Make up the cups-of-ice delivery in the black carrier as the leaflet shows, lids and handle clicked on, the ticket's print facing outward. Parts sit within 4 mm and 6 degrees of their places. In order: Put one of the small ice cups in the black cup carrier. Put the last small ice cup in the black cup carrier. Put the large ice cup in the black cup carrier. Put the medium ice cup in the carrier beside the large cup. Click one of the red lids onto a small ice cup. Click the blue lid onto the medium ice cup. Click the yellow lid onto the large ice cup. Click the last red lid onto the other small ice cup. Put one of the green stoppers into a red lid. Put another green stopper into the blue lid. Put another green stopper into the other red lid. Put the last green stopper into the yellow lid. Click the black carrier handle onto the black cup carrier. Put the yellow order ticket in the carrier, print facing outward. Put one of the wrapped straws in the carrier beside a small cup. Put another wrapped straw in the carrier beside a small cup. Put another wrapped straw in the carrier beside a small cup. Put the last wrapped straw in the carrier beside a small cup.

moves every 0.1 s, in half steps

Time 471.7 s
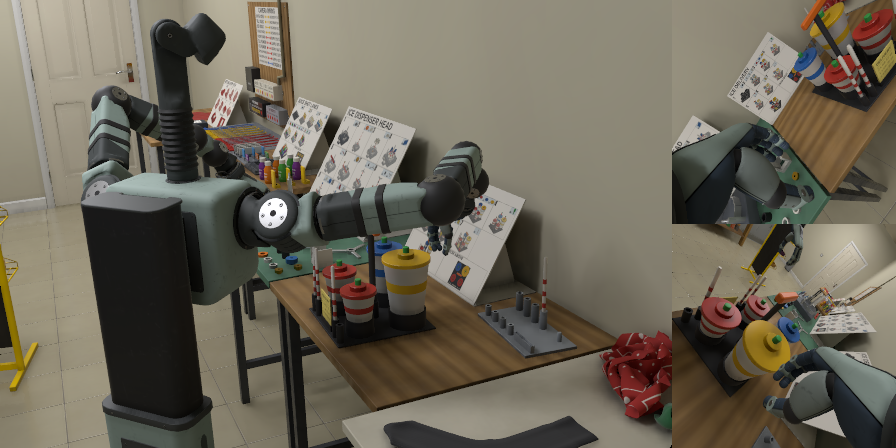C518 R555649651498600499458500591021t513523604i520556605m506556605r492534555e542595570 L439646728500600502403501474054t513494604i518428606m503427605r490427602e362563689

R606498500501538497500
R605498499499540498500e504490534
R606498500500540500500
R606500500502538499500
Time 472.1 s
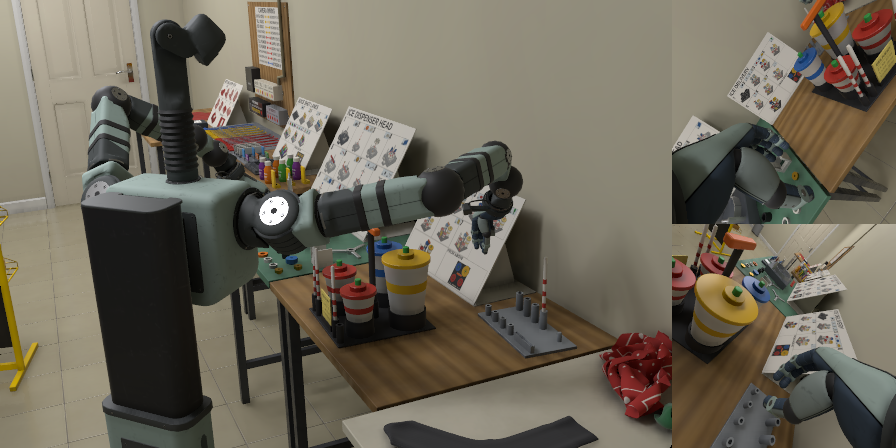C518 R579649651499600500486500599021t513523604i520556605m506556605r492534555e542592577 L439646728500600502403501474054t513494604i518428606m503427605r490427602e362563689

R606498500501538497500
R603498499501538497500
R597498500501536497500
R576500500501530497500
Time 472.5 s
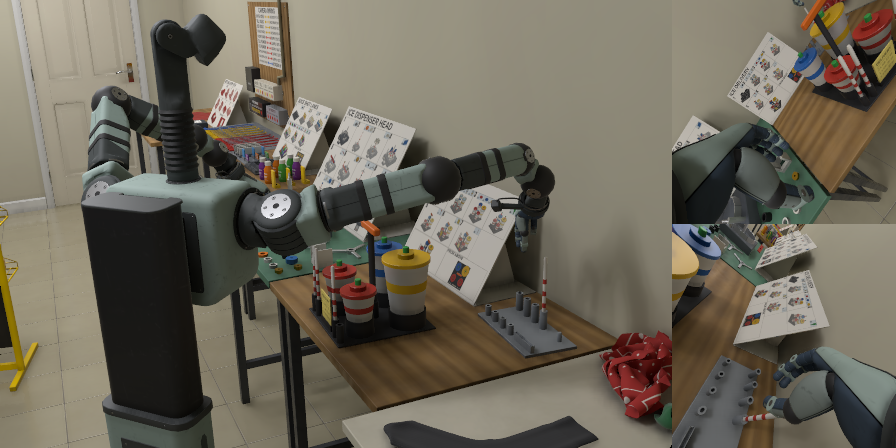C518 R601649651500600500513500599021t513523604i520556605m506556605r492534555e542591591 L439646728500600502403501474054t513494604i518428606m503427605r490427602e362563689

R552500501499522498500
R531498500500514500500
R520498499502508499500
R511498499
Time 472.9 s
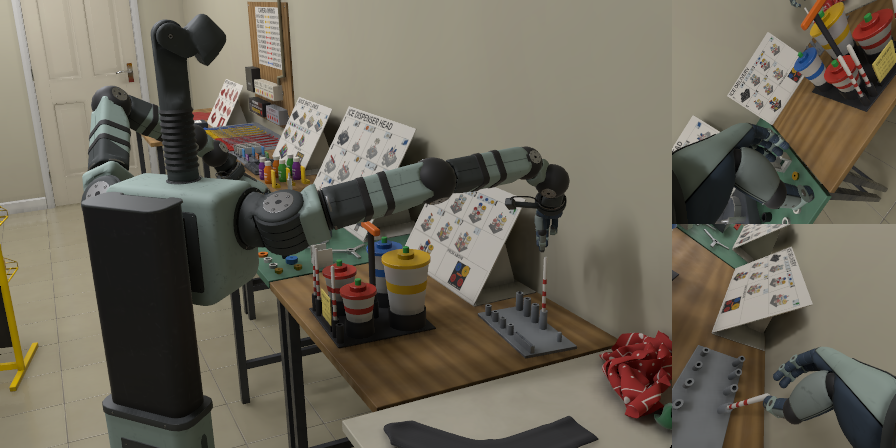C518 R610649651500600500524500597021t513523604i520556605m506556605r492534555e542594601 L439646728500600502403501474054t513494604i518428606m503427605r490427602e362563689

R504496498499502498500
hold
hold
hold
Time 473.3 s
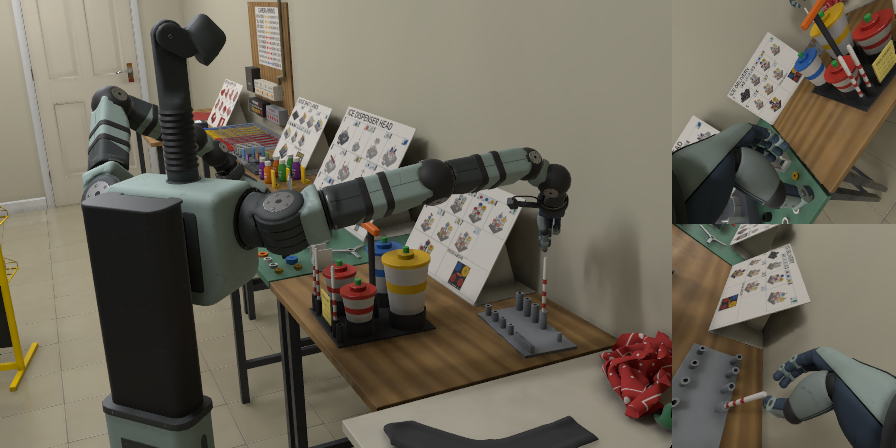C518 R611649651500600499525500597021t513523604i520556605m506556605r492534555e541595602 L439646728500600502403501474054t513494604i518428606m503427605r490427602e362563689

R496498497
hold
R497506499
R499520498503502501500
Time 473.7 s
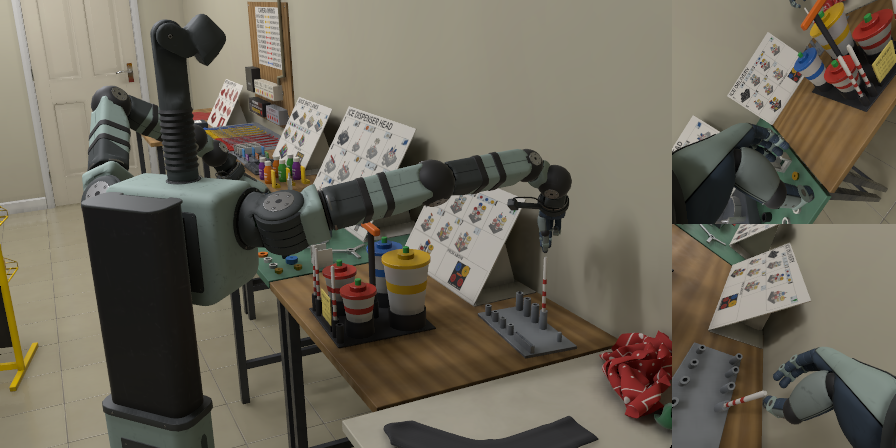C518 R612650651500600500525500597021t513523604i520556605m506556605r492534555e542596603 L439646728500600502403501474054t513494604i518428606m503427605r490427602e362563689

R501534497e502528508
R499540498e502530508
R497534499
R496520497
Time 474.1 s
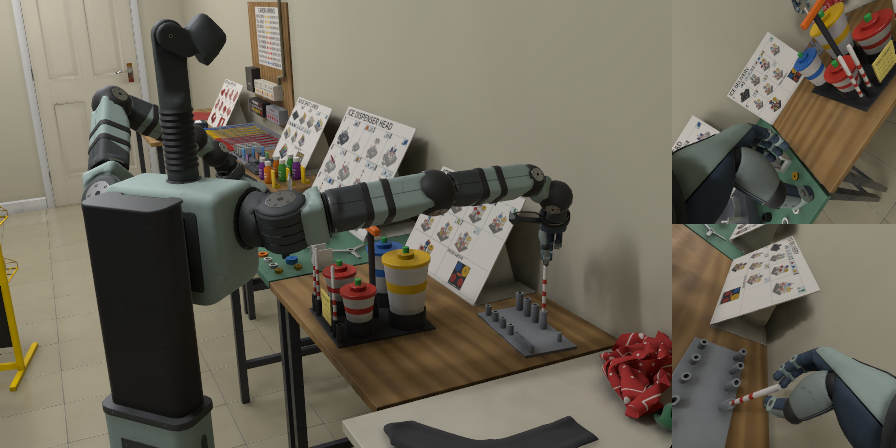C518 R613658651500600501526500597021t513523604i520556605m506556605r492534555e542601603 L440646728500600502403500475054t513494604i518428606m503427605r490427602e362563689

R495506498
hold
hold
hold
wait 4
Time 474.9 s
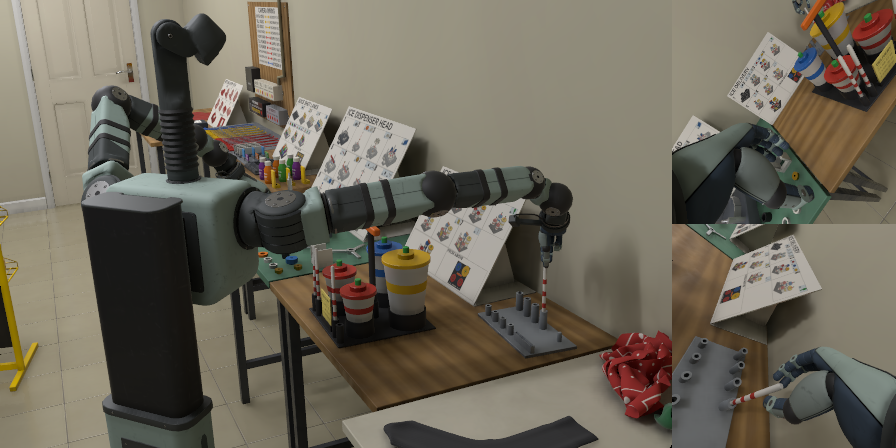C518 R613658651500600501526499597021t513523604i520556605m506556605r492534555e542601603 L439646728500600502403501474054t513494604i518428606m503427605r490427602e362563689

R490496498
hold
hold
hold
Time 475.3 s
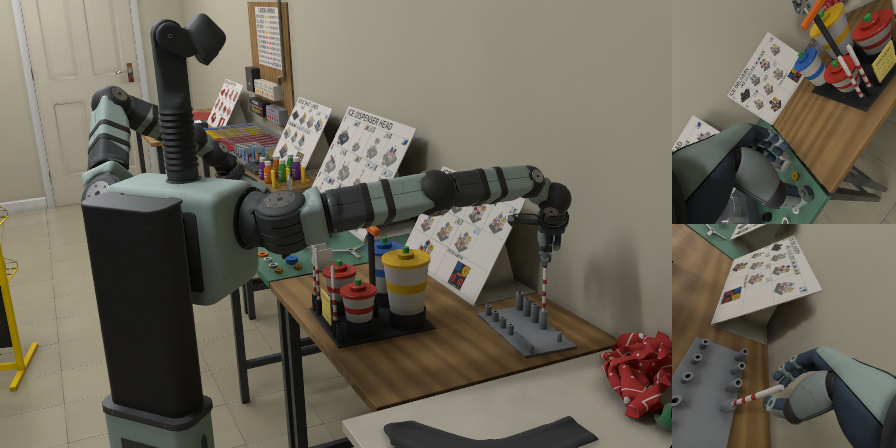C518 R612658651500600501526499597021t513523604i520556605m506556605r492534555e542600602 L439646728500600502403501474054t513494604i518428606m503427605r490427602e362563689

R495498498497500499500t500501500i500499500m500498500
R496500500497498499500t500504500i500495500m500495500
R496500500
Rt500504500i500495500m500495500
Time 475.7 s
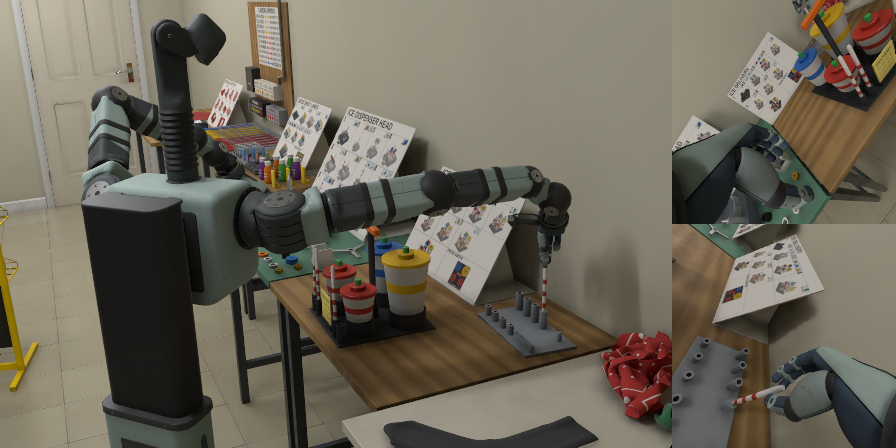C518 R612659652500600500525500597013t513526604i520552605m506552605r492534555e542601603 L439646728500600502403501474054t513494604i518428606m503427605r490427602e362563689

Rt500503500i500495500m500495500
Rt500503500i500495500
Rt500503500m500497500
Rt500504500
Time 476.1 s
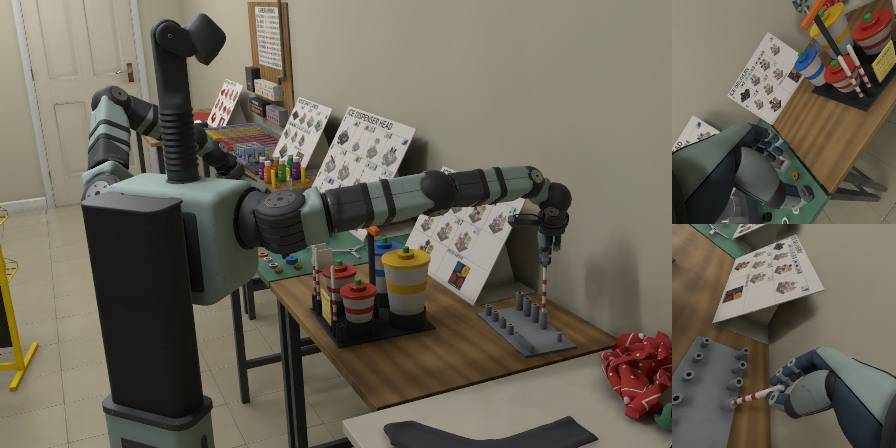C518 R612659651500600500525500597005t513529604i520547605m506547605r492534555e542601603 L439646728500600502403501474054t513494604i518428606m503427605r490427602e362563689

Rt500502499i500498499m500498499
Rt500503499i500498499m500497499r500500498
Rt500503499i500497499
Ri500498500r500500497
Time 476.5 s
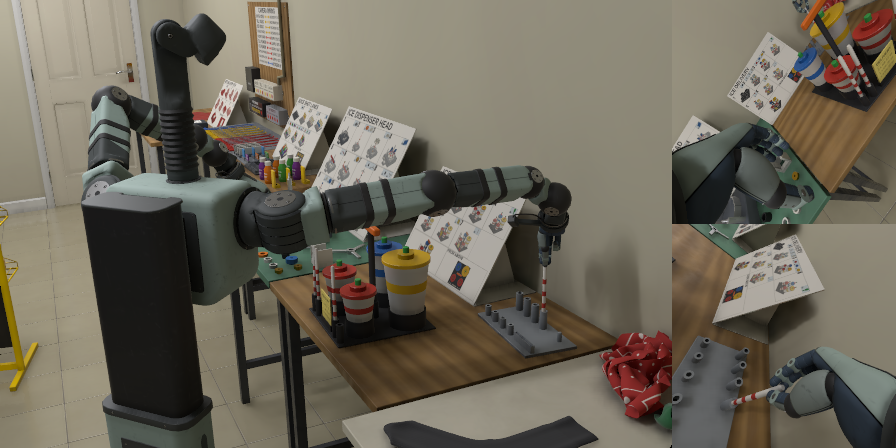C518 R612659651500600500525500597003t513530604i520545605m506546605r492534554e542601603 L439646728500600502403501474054t513494604i518428606m503427605r490427602e362563689

hold
hold
Rr500501499
R496496497r500501499e502494490
Re506488481
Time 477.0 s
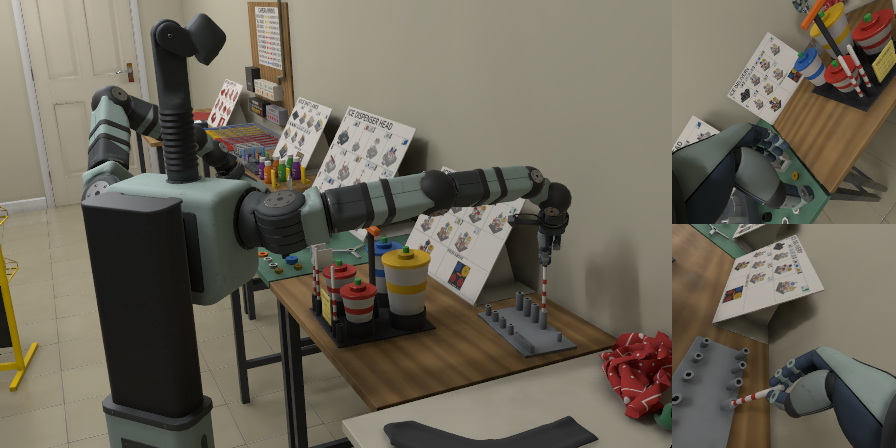C518 R612659652500600499525501597003t513530604i520545605m506546605r492535551e542600602 L439646728500600502403501474054t513494604i518428606m503427605r490427602e362563689

R496496497e502486481
Re501488488
R496496500
R496496502501500497500
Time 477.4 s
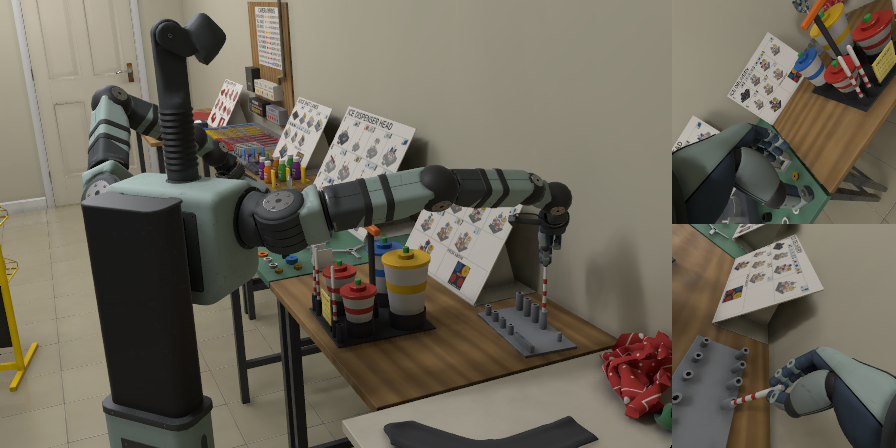C518 R612659651500600499525501597003t513530604i520545605m506546605r492535551e543597598 L439646728500600502403501474054t513494604i518428606m503427605r490427602e362563689

hold
hold
hold
hold
R497496499e501516515
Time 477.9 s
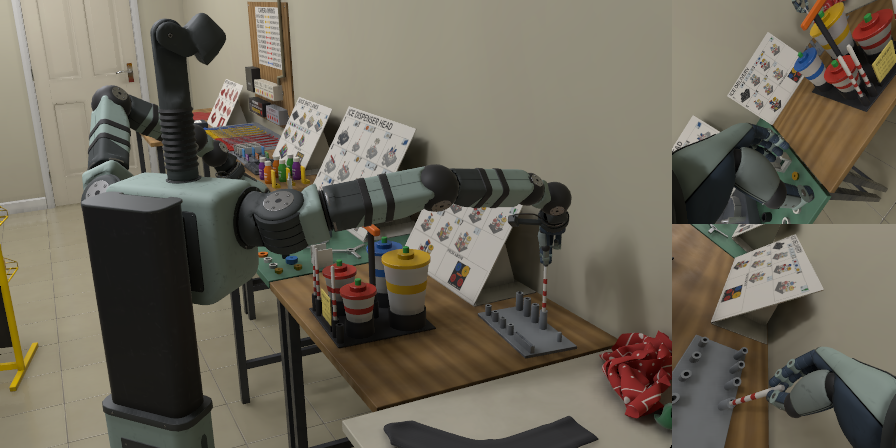C518 R612659651501600500525500597003t513530604i520545605m506546605r492535551e543597598 L439646728500600502403501474054t513494604i518428606m503427605r490427602e362563689

Re502504504
R495480498e496482497
R492454497e496470497
R493436499502500499500e494470501
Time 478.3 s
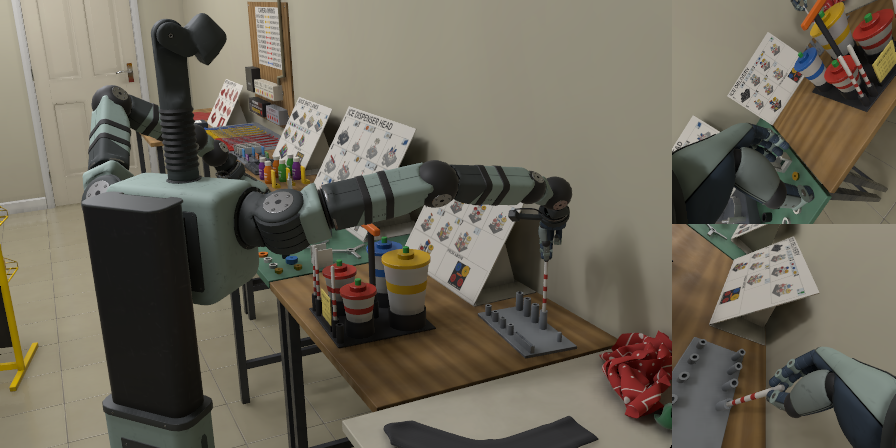C518 R612654652500600499525500597002t513530604i520545605m506546605r492535551e542594598 L440646728500600502403501474054t513494604i518428606m503427605r490427602e362563689

R492430497e493472504
R484434495500494500500e493466495
R470444489500486500500e490456485
R444466479500476500500e485442465
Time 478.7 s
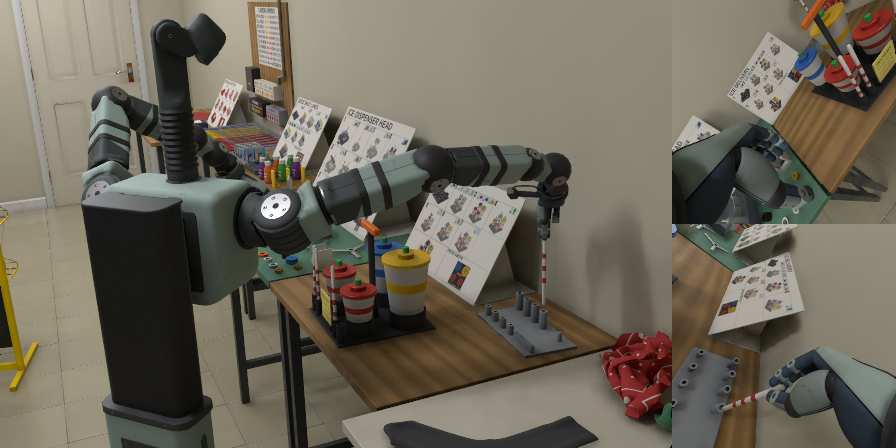C518 R610641651501600500521500598002t513530604i520545605m506546605r492535551e540585595 L439647728500600502403501474054t513494604i518428606m503427605r490427602e362563689

R421486468500468500500e486460503
R403498459498464501500e480452517
R375504451497454504500
R364500443498452505500
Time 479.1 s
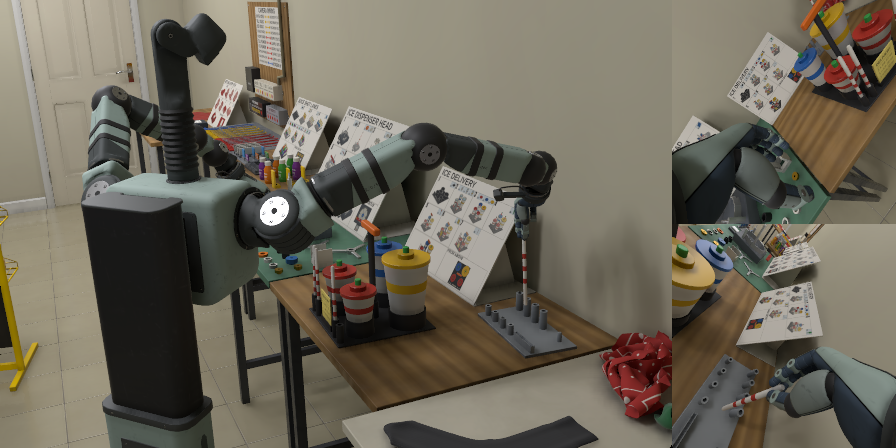C518 R597640645502600499502501600002t513531604i520545605m506546605r492535551e535573595 L440646728500600502403500474054t513494604i518428606m503427605r490427602e362563689

R383496450501456502500
R395502457500458500500
R397506456498458501500
R398506458498458501500
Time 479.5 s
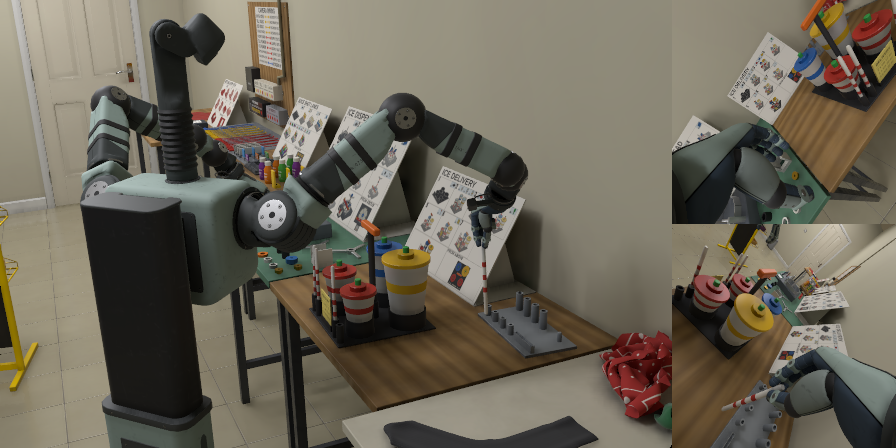C518 R570640633501600500468500595002t513531604i520545605m506546605r492535551e527561597 L439646728500600502403501474054t513494604i518428606m503427605r490427602e362563689

R397504460498458501500
R394502464498458501500e463468523
R394502468498458501500e459470525
R396504476498458501500e458470523
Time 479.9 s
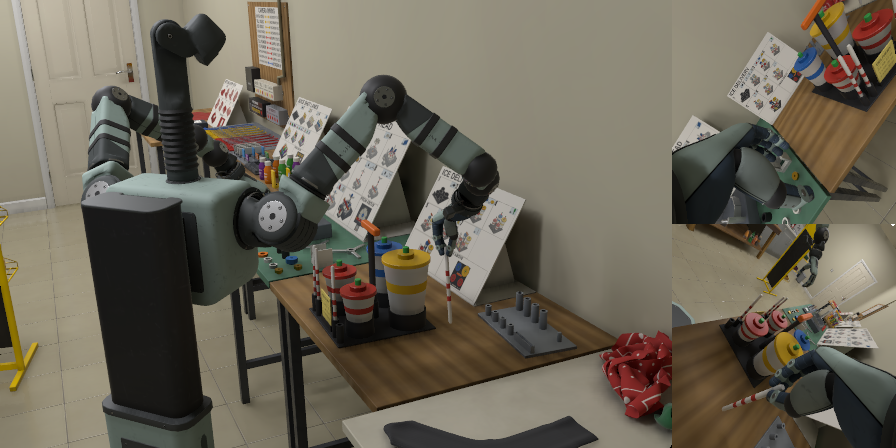C518 R549640626501600500443500582002t513531604i520545605m506546605r492535551e518553602 L439646728500600502403500474054t513494604i518428606m503427605r490427602e362563689

R398504489498458501500e455474532
R399504500498460501500
R400504510498460501500t501503499i499498499
R402502523499460503500
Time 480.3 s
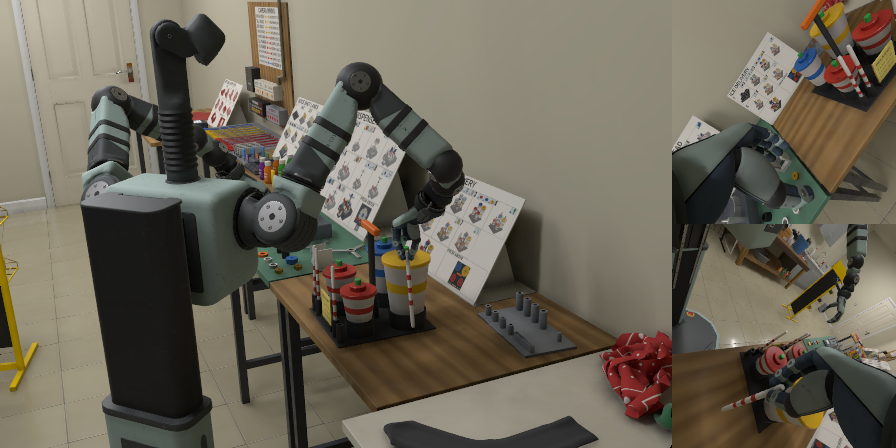C518 R528641626501600500421501562002t513531604i520545605m506546605r492535551e507548611 L439646728500600502403501474054t513494604i518428606m503427605r490427602e362563689

R402500532499460503500
R404500540500460500500
R403502547500460500500
R404502549500462500500e436498537
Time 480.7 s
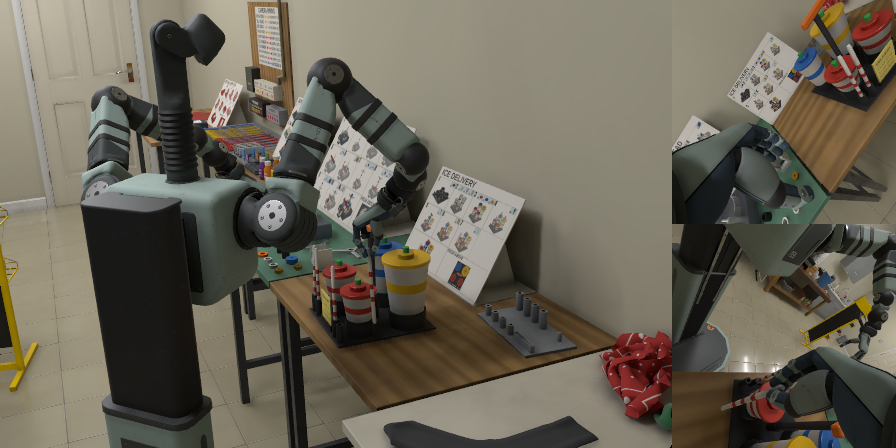C518 R508641635500600500407500536002t513530604i520545605m506546605r492535551e492546622 L439646728500600502403501474054t513494604i518428606m503427605r490427602e362563689

R408500549500464500500e441494521
R426504540501468502500
R450516525501474502500
R475520513501482502500
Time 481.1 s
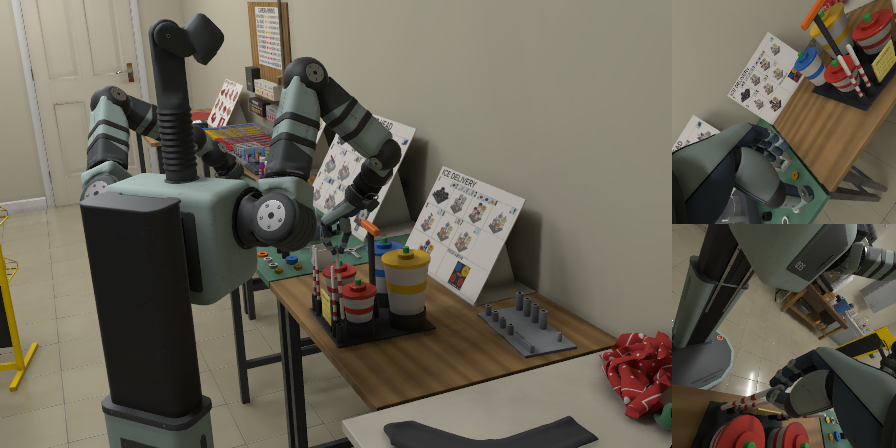C518 R492643643500600500401500513002t513530604i520545605m506546605r492535551e482547627 L439646728500600502403501474054t513494604i518428606m503427605r490427602e362563689

R493516504500490500500
R499508498
hold
hold
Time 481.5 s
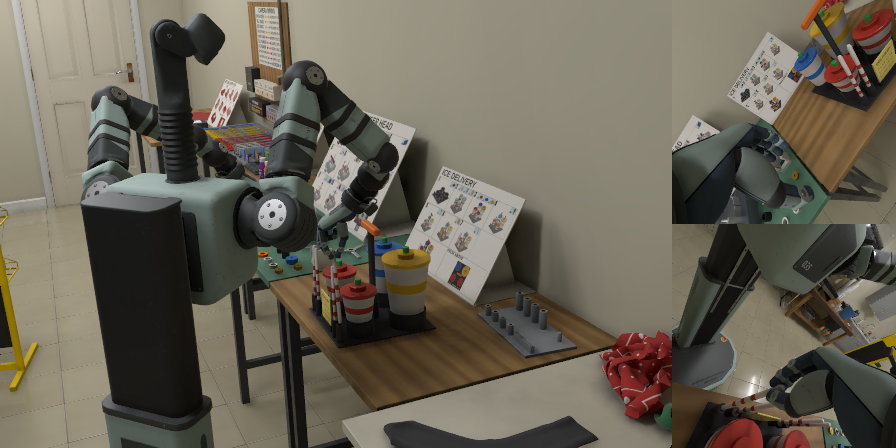C518 R491645644500600500400500509002t513530604i520545605m506546605r492535551e481548629 L439646728500600502403501475054t513494604i518428606m503427605r490427602e362563689

hold
hold
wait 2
R501500497
R503500496
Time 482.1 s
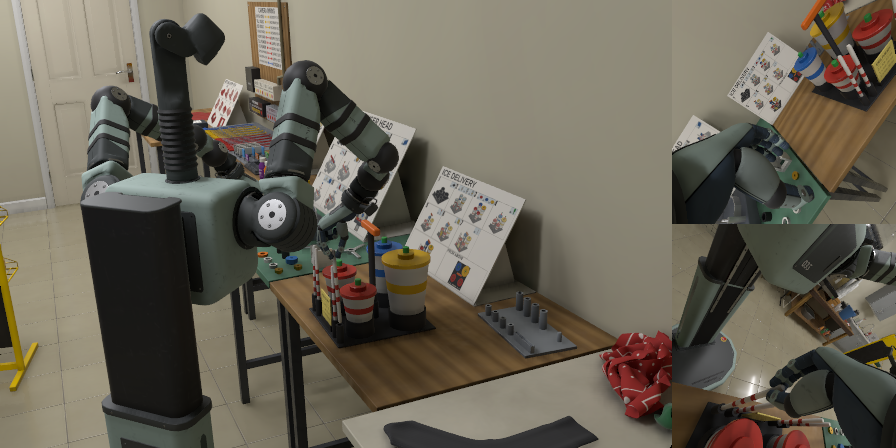C518 R491645644500600500400500509002t513530604i520545605m506546605r492535551e482548629 L439646728500600502403501474054t513494604i518428606m503427605r490427602e362563689

R505500497
hold
R501500497
hold
hold
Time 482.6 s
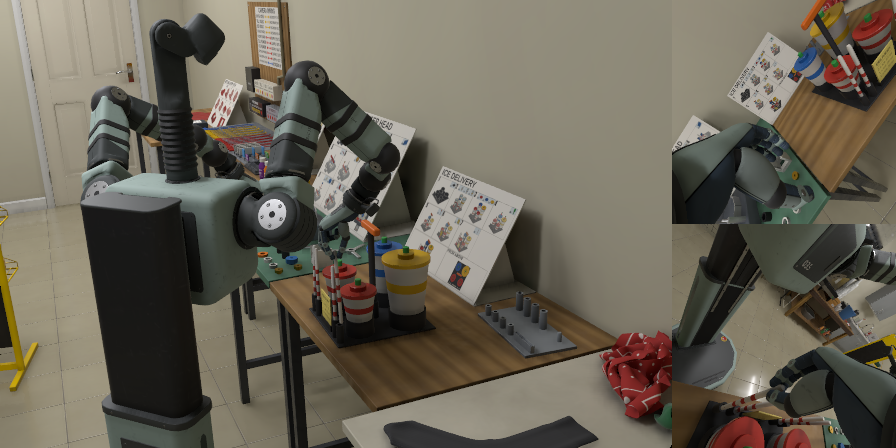C518 R492646644500600500400500509002t513530604i520545605m506546605r492535551e482548629 L439646728500600502403501474054t513494604i518428606m503427605r490427602e362563689

R500498500502500504500
R500496500501500506500
R502498499
hold
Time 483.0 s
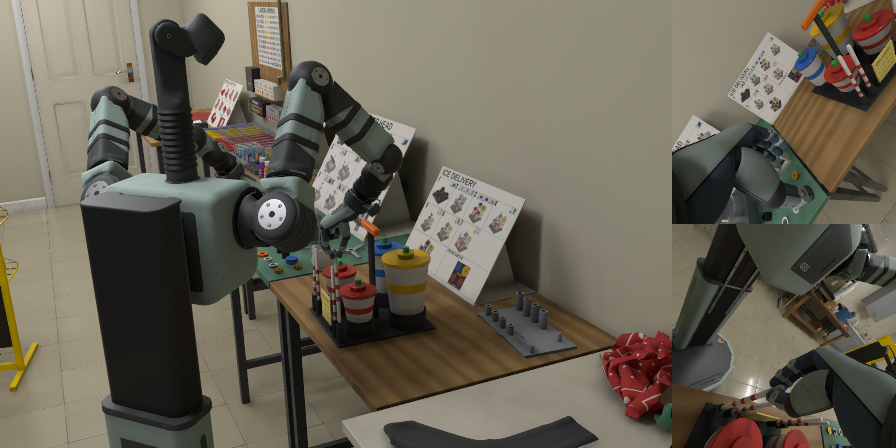C518 R492645644497600500400497509002t513530604i520545605m506546605r492535551e484548629 L439646728500600502403501474054t513494604i518428606m503427605r490427602e362563689

Rt499503499i500499500
hold
hold
R496502500
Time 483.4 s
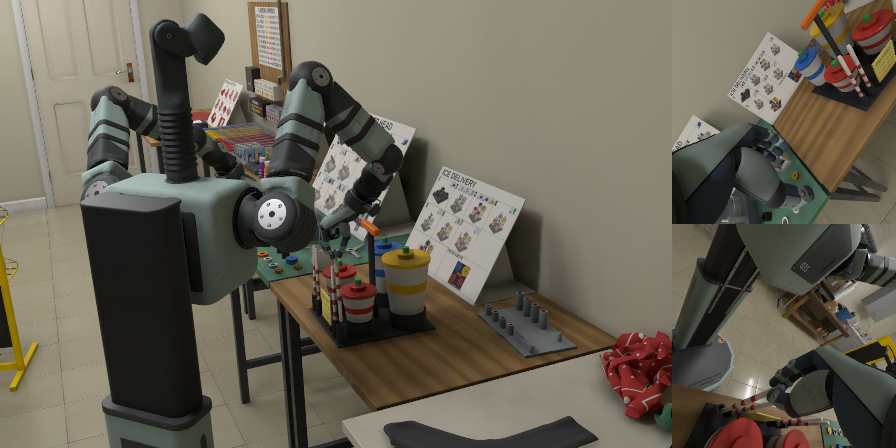C518 R492645644497600500400497509002t513531604i520545605m506546605r492535551e485548629 L439646728500600502403501474054t513494604i518428606m503427605r490427602e362563689

R493504504498500501500
R492508502
R497510499
R499512498
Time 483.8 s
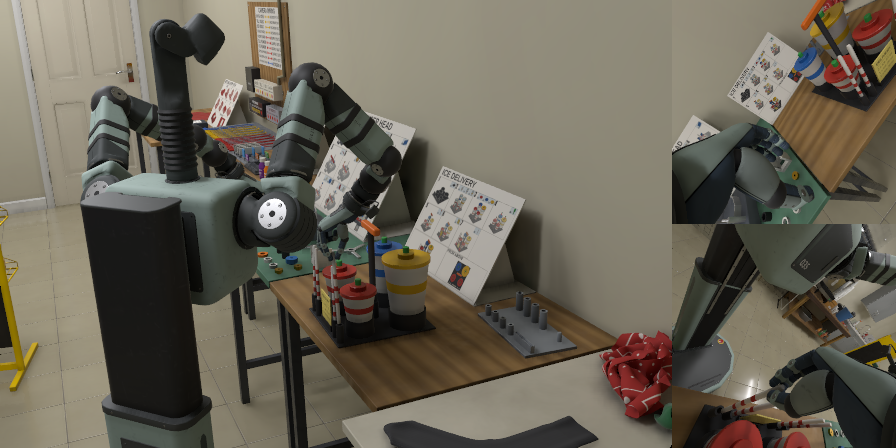C518 R491647645497600499400497509002t513531604i520545605m506546605r492535551e484549630 L439646728500600502403501474054t513494604i518428606m503427605r490427602e362563689

R501512497
R501510497
hold
hold
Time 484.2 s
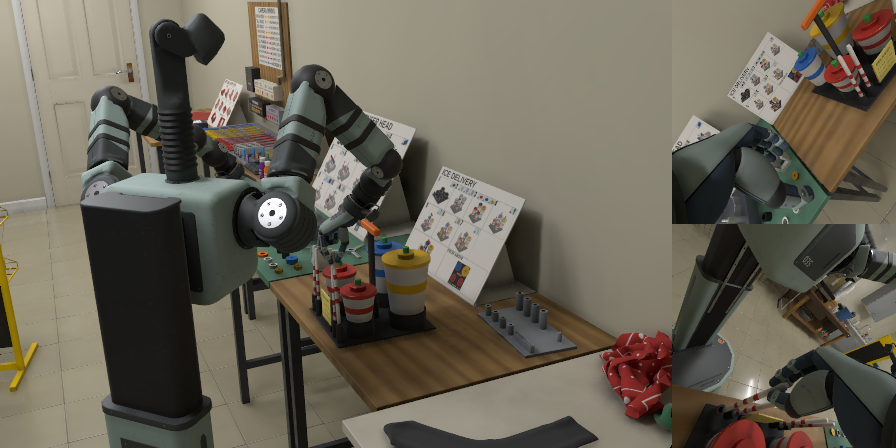C518 R491649645497600499400497509002t512531604i520545605m506545605r492535551e485550631 L439646728500600502403501474054t513494604i518428606m503427605r490427602e362563689

hold
R499490498t501503500
R499482498
R500484496
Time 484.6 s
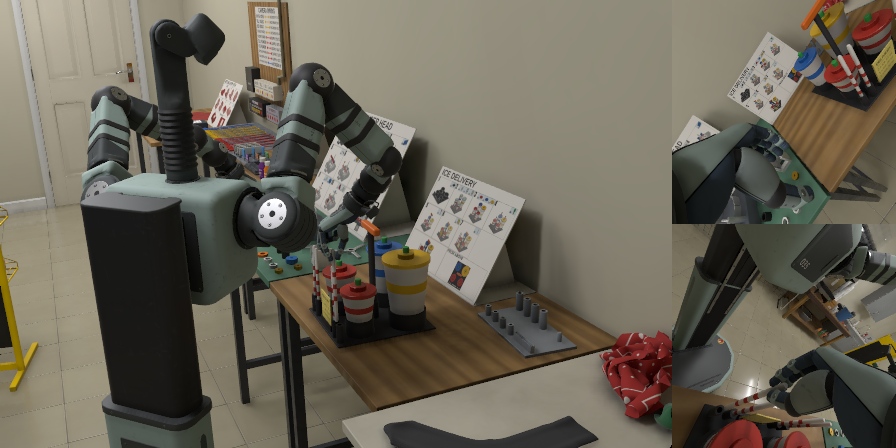C518 R491646645497600499400497509002t513531604i520545605m506545605r492535551e485549630 L439646728500600502403501474054t513494604i518428606m503427605r490427602e362563689

R500492496
hold
Rt501502499i499498499
hold
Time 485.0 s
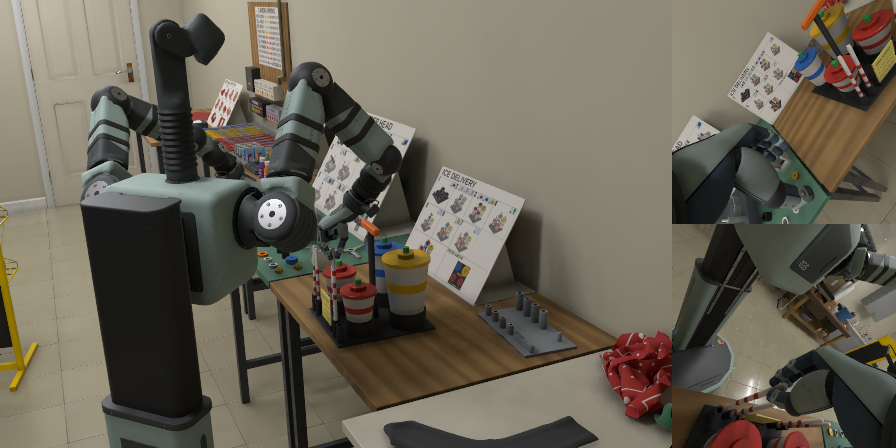C518 R491646645497600499400497509002t513531604i520545605m506545605r492535551e484549630 L439646728500600502403501474054t513494604i518428606m503427605r490427602e362563689

R499500498t501501499m499500500
Rt501503499m499499500
R503500496498500496500
R504502496497500495500m500499500
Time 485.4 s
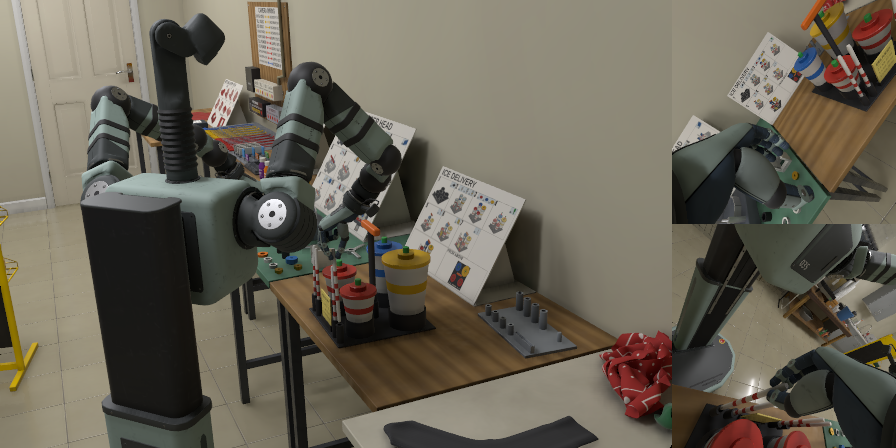C518 R491646645499600498400499509002t513531604i520546605m505545605r492535551e484549630 L439646728500600502403501474054t513494604i518428606m503427605r490427602e362563689

R503502496497500495500i500497499
R501502497
hold
hold
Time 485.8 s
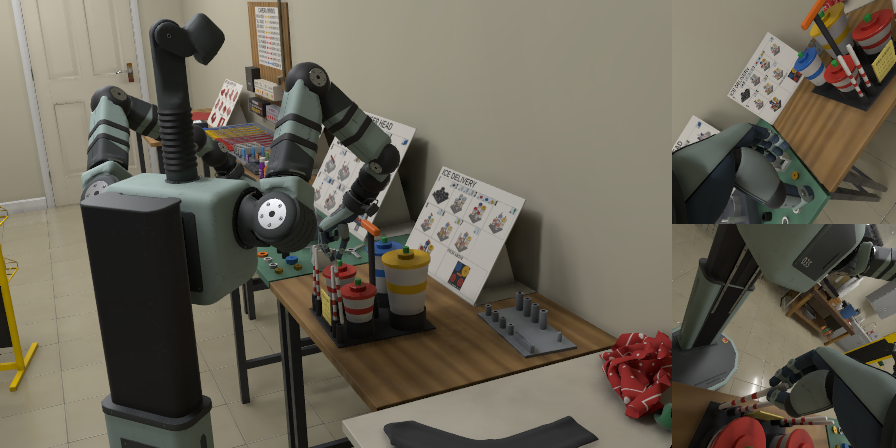C518 R492647645500600497400500509002t513531604i520545605m505545605r492535551e483549630 L439646728500600502403501474054t513494604i518428606m503427605r490427602e362563689

hold
R501504497504500504500
R501506497509500509500
R501508497508500507500
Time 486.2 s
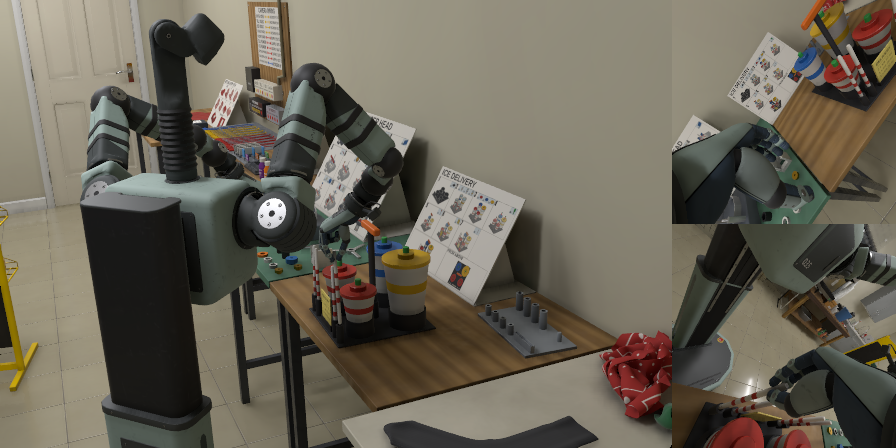C518 R492648645496600501400496509002t513531604i520545605m505545605r492535551e486550630 L439646728500600502403501474054t513494604i518428606m503427605r490427602e362563689

R501510497
R498512496
R496512497
R499508498
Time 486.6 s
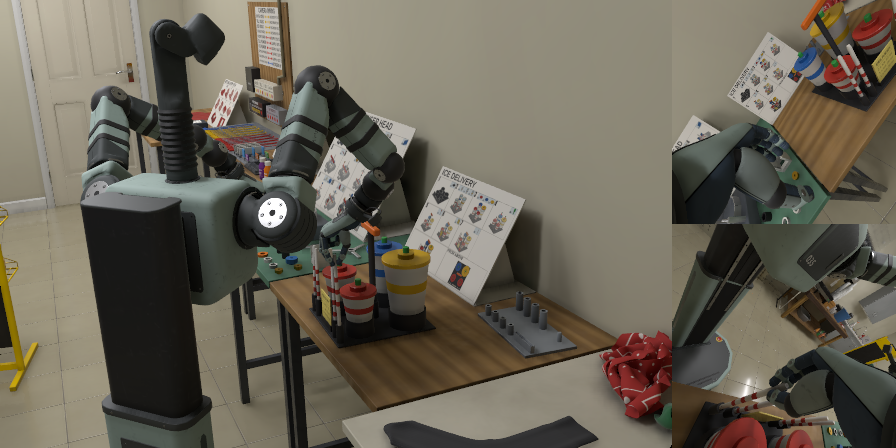C518 R492650645496600502400496509002t513531604i520545605m505545605r492535551e487551631 L439646728500600502403501474054t513494604i518428606m503427605r490427602e362563689

R499504498
hold
hold
R500516496
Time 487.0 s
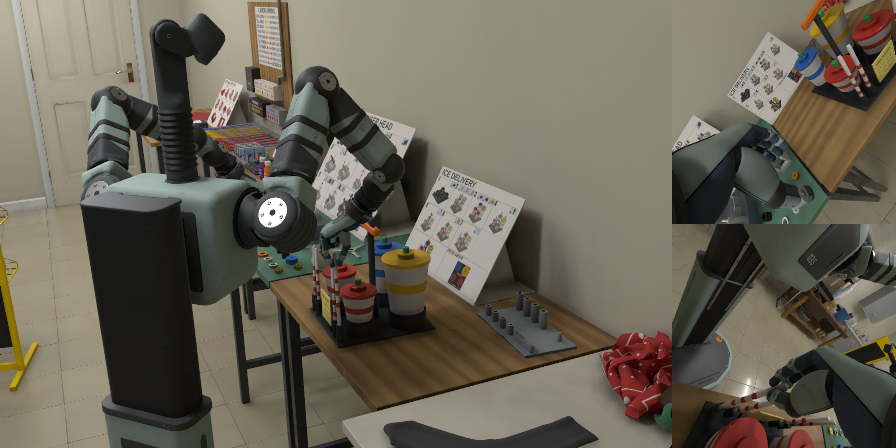C518 R492651645496600502400496509002t513531604i520545605m505545605r492535551e487551632 L439646728500600502403501474054t513494604i518428606m503427605r490427602e362563689

R499534498
R499538498
R501532497
R499522498
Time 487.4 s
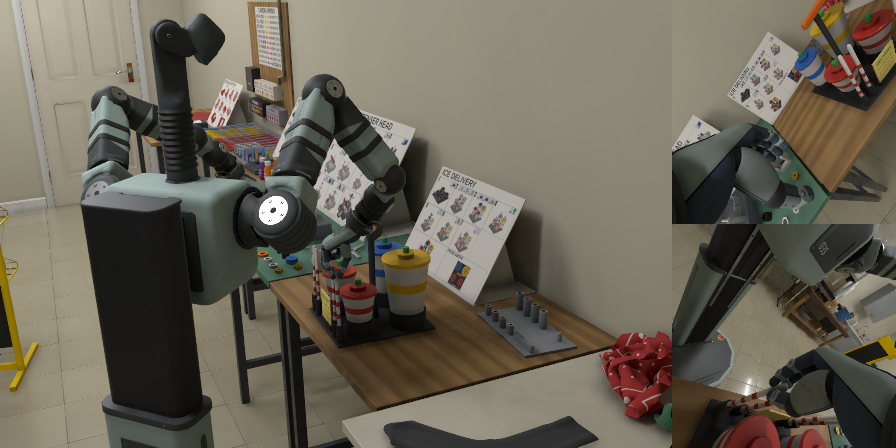C518 R492658645496600502400496509002t513531604i520545605m505545605r492535551e490556636 L439646728500600502403501474054t513494604i518428606m503427605r490427602e362563689

R499512498
hold
hold
hold
Rt500502500
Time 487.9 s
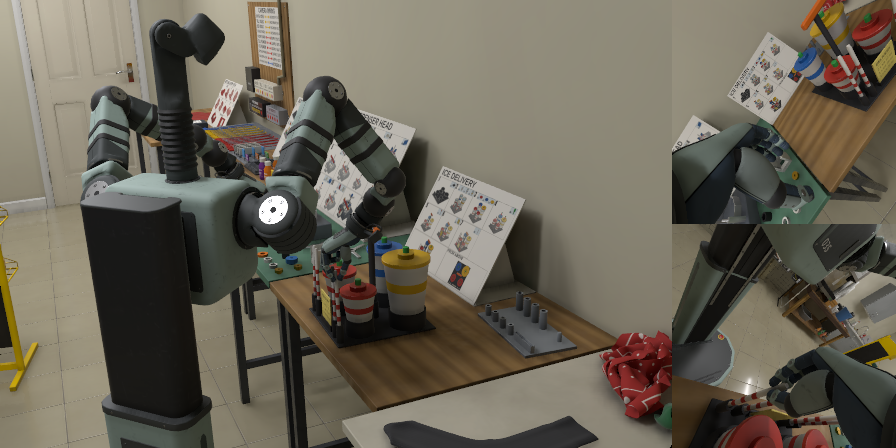C518 R492659645496600502400496509002t513531604i520545605m505545605r492535551e491557637 L439646728500600502403501474054t513494604i518428606m503427605r490427602e362563689

R499498498t500501500i500499500
Rt500499500i500501500m500501500
hold
Rt500499500i500501500m500502500
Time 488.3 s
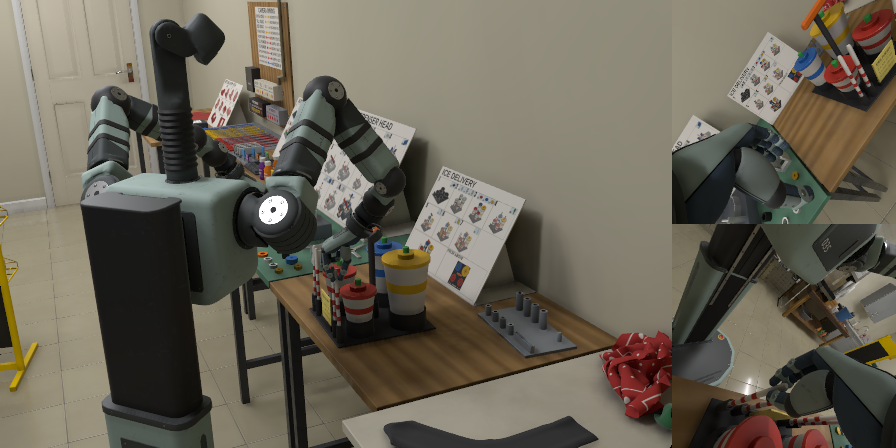C518 R492659645496600502400496509004t513530604i520546605m505546605r492535551e491557636 L439646728500600502403501474054t513494604i518428606m503427605r490427602e362563689

R501492497t500499500i500502500
R501470497t500497500i500503500m500504500
R502446495t500493500i500508500m500509500r500500501
R518438478t500489500i500511500m500512500r500499503
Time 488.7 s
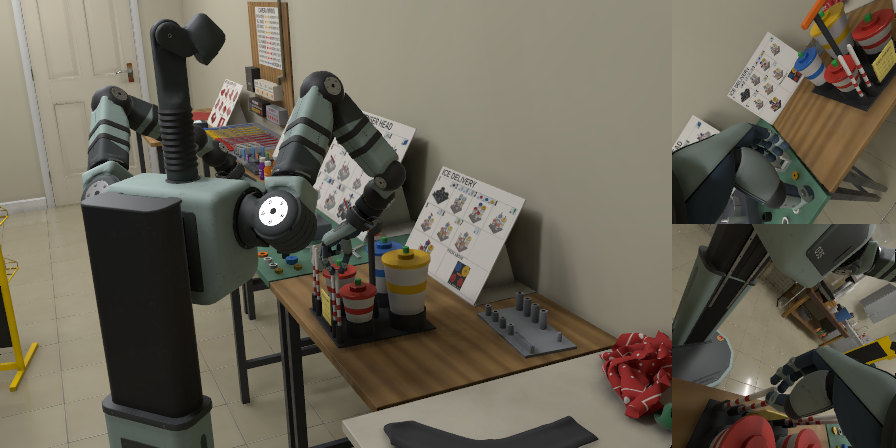C518 R492653645496600502400496509010t513527604i520550605m505550605r492535551e489553633 L439646728500600502403501474054t513494604i518428606m503427605r490427602e362563689

R539442458t500487500i500513500m500513500e505472462
R560456441t500488500i500512500m500511500r500499503
R569470433
R566478435t500497500m500504500
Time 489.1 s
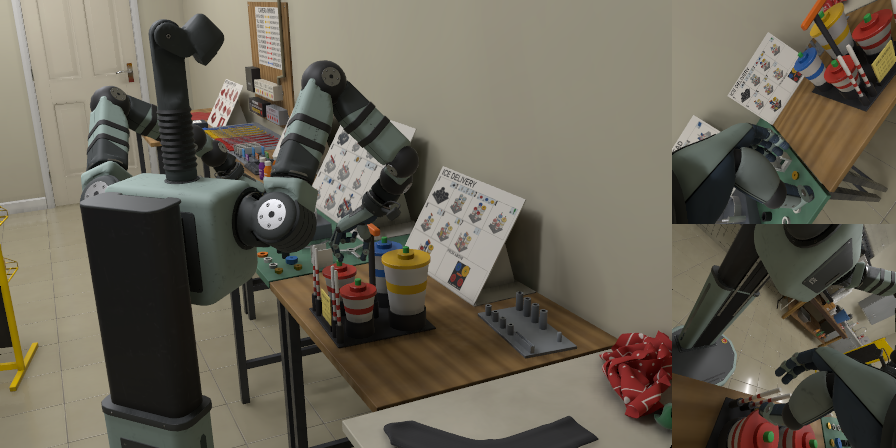C518 R503644634496600503400496509038t513513604i520564605m505564605r492534555e493548624 L439646728500600502403501474054t513494604i518428606m503427605r490427602e362563689

R557482444
R538488460
R521492476
R509494487
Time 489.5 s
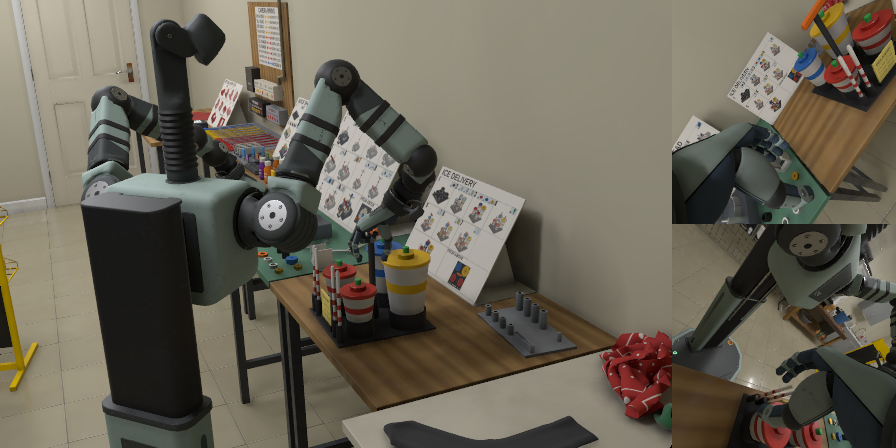C518 R512641626496600503400496509040t513513604i520565605m505566605r492534555e498547619 L439646728500600502403501475054t513494604i518428606m503427605r490427602e362563689

R504496494
hold
hold
hold
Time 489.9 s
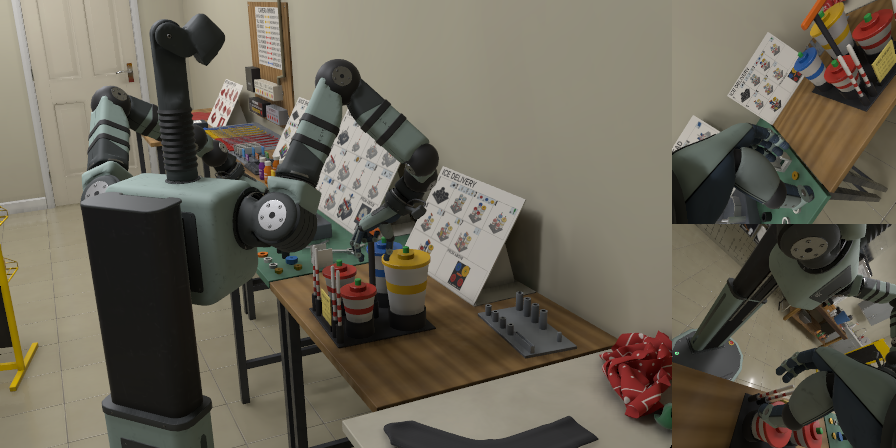C518 R513641625496600502400496509040t513513604i520565605m505566605r492534555e498547619 L439646728500600502403501474054t513494604i518428606m503427605r490427602e362563689

hold
hold
hold
hold
